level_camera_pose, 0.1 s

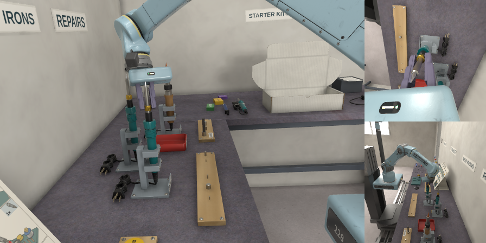R -105 167 656, 9 91 -41, -97 -1 -25, 16. Base. Camera 404, -2 31 95, 100 7 0
R474542414509591459403499475016 B500500500

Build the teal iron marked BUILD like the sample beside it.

R474542415495591458401500511010
